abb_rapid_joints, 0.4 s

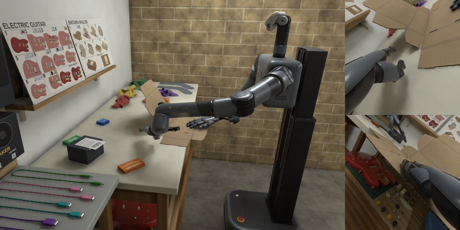R joints 12 36 -70 116 -33 -56 73, 426 25 794, 34 14 -93, 86 34 37, 28, tips 57 103 74, 33 142 97, 6 153 101, -22 144 98. L joints 53 61 -57 62 128 -52 -69, 670 321 857, 12 -18 -98, -51 83 -21, 51, tips 36 -80 100, 33 -142 97, 6 -153 101, -22 -145 96. Torso joints 644. Base. Camera 425 1445 1465, 12 -92 -37, -99 -14 2
T_ROB_R: MoveAbsJ [11.5,36.4,-70.4,116.0,-32.8,-55.5,73.4], vmax, fine, tool0;
T_ROB_R: g_MoveTo 28.2;
T_ROB_R: Set_thumb [57.5,103.1,74.1];
T_ROB_R: Set_index [33.3,142.2,96.7];
T_ROB_R: Set_middle [5.6,153.4,101.3];
T_ROB_R: Set_ring [-21.8,143.8,97.5];
T_ROB_L: MoveAbsJ [53.1,61.4,-56.9,62.1,128.1,-52.4,-69.5], vmax, fine, tool0;
T_ROB_L: g_MoveTo 51.0;
T_ROB_L: Set_thumb [36.2,-80.1,100.2];
T_ROB_L: Set_index [33.3,-142.4,96.5];
T_ROB_L: Set_middle [5.6,-152.8,101.1];
T_ROB_L: Set_ring [-22.0,-145.1,96.3];
Set_torso [644.3];
Set_base [0.0,0.0,0.0];

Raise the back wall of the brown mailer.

T_ROB_R: MoveAbsJ [10.5,36.6,-71.5,117.2,-30.3,-57.5,71.8], vmax, fine, tool0;
T_ROB_R: g_MoveTo 12.9;
T_ROB_R: Set_index [32.2,136.0,103.9];
T_ROB_R: Set_middle [5.6,142.4,112.3];
T_ROB_R: Set_ring [-20.9,136.3,105.1];
T_ROB_L: MoveAbsJ [53.2,61.1,-56.9,61.6,128.0,-52.7,-69.6], vmax, fine, tool0;
T_ROB_L: g_MoveTo 51.2;
T_ROB_L: Set_thumb [36.6,-80.2,99.7];
T_ROB_L: Set_index [33.8,-143.1,96.4];
T_ROB_L: Set_middle [5.6,-153.5,100.6];
T_ROB_L: Set_ring [-21.8,-147.4,92.6];
Set_base [16.1,0.0,0.1];
